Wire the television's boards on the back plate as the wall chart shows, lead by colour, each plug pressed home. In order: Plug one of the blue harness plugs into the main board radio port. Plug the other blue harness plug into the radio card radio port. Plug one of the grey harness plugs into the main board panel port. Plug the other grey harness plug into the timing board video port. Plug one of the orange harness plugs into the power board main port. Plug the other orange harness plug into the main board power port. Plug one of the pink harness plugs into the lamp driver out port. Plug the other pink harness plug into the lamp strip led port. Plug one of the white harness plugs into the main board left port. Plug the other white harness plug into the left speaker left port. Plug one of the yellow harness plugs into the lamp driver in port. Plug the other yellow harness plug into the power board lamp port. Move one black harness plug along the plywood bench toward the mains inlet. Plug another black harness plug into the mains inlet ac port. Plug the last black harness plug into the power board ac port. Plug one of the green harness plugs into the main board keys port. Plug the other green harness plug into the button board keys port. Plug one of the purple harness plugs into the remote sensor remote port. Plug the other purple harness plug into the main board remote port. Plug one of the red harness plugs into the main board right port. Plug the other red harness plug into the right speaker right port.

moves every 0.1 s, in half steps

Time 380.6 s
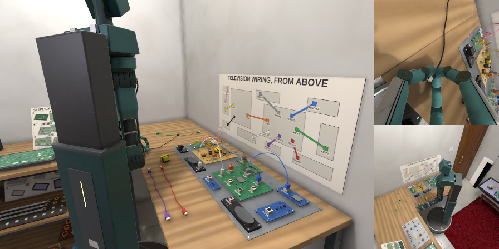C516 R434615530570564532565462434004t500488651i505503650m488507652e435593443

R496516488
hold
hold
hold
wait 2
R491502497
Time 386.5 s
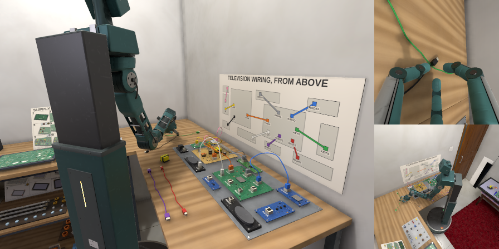C516 R473609590532560574591460494029t500478653i520511652m480512653e444586483

R512518530t500503500i498499500m502499500
R514520533500498500500t500505498i495497498m506497498
R514522533t500511496i488493494m512493494
R514522533t500501500i499499500m501499500
R511520528499500502500t500495502i504502503m496503503
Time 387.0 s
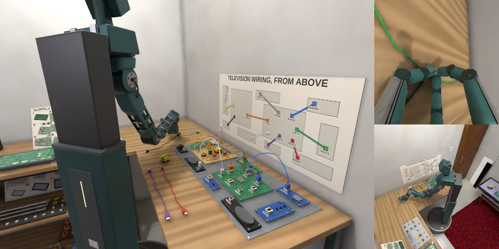C516 R477614599531560574591460494009t500486650i511506649m489506649e447582490

R508518520
R504514512500500500500
R502508507
R499504502
hold
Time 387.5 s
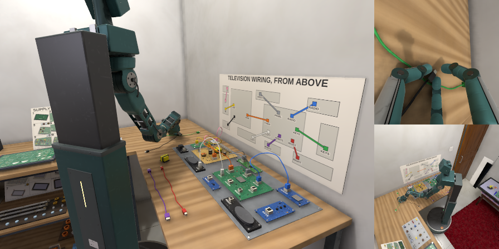C516 R479617602531560574592460494021t500481652i516509653m484509652e449580494

R496502494m499501500
R495502492
R493502489
R493502485t500499501m498501500
R493502485
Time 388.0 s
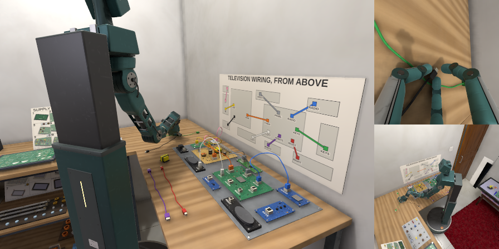C516 R478617601531560574592460494022t500481652i516510653m484510652e448581492

R494502487
Rm498501501
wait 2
Rt500505500i495497500m503498501
Rm504498500
Rt500505500i495497500m504497500
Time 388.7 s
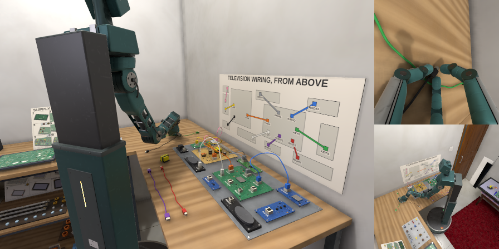C516 R478617600531560574592460494016t500485653i514508653m485509653e448582491

Rt500505500i495497500m505497500
Rt500501500i495497500m501500500
Rt500500499i495497499
Ri495497499
Ri495497500
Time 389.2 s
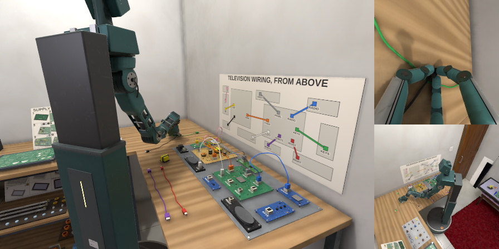C516 R478617600531560574592460494010t500485653i507504652m486508653e448582491

hold
Ri496497500
Rt500506497i493496495m508495496
Rt500517491i480488484m522487486
Rt500526484i470483471m533481474
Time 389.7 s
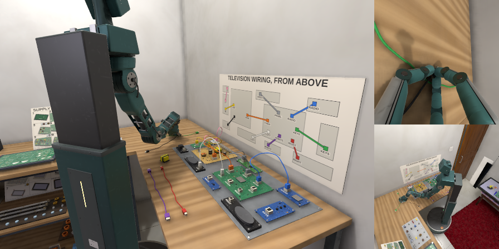C516 R478617600531560574592460494004t500487652i502501652m487507652e448582491

Rt500528482i468482468m534480471
R496504494
Ri471483470
hold
hold
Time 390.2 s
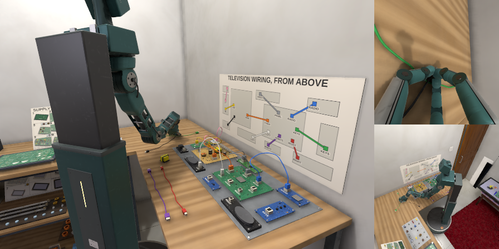C516 R478616600531560574591460494001t500488652i500500650m488507652e448582491

Ri503502498
Ri508504500
Ri508505500
Ri507504500
Ri500500499
